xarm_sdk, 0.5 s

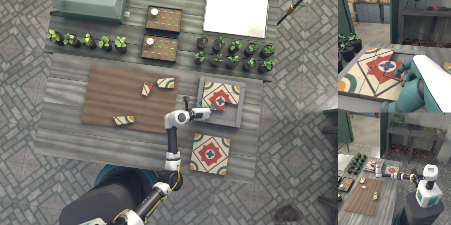R 432 -746 876, 41 -48 -78, -58 -79 18, 41, tips 15 9 125, 15 85 126, 6 44 74, -10 40 66, -22 40 58. Base. Camera 338 -497 2042, 10 -3 -99, -32 -95 0
arm.set_servo_cartesian([431.5, -745.5, 875.5, 166.9, -37.0, -28.3])
arm.set_gripper_position(360)
arm.move_thumb(15.5, 8.5, 124.6)
arm.move_index(14.8, 84.8, 125.7)
arm.move_middle(6.3, 43.6, 73.7)
arm.move_ring(-9.6, 40.3, 65.5)
arm.move_little(-21.9, 40.0, 57.7)
base.move(0.0, 0.0, 0.0)

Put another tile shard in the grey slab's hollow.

arm.set_servo_cartesian([435.6, -738.3, 903.3, 175.0, -44.0, -33.1])
arm.set_gripper_position(354)
arm.move_thumb(14.7, 9.5, 124.6)
arm.move_index(14.8, 83.6, 125.7)
arm.move_middle(6.3, 43.7, 73.9)
arm.move_ring(-9.7, 40.2, 65.9)
arm.move_little(-20.9, 39.0, 59.7)
base.move(0.0, 0.1, 0.0)
